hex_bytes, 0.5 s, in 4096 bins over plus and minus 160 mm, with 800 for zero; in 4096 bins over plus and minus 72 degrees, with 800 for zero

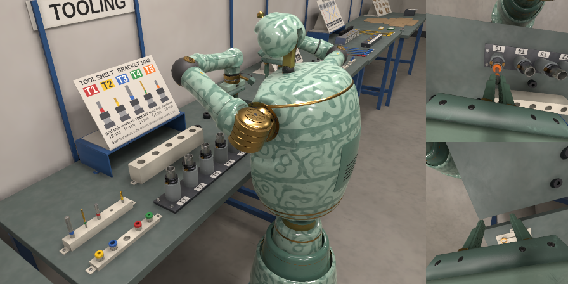R 266 533 1588, -1 100 0, -78 -1 63, 54. L 63 573 1322, 2 100 0, -67 2 -74, 9. Base. Camera 1602, -2 48 88, 100 4 0

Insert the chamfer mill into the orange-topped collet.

800800800800800800812801801999800800800FFD800800800
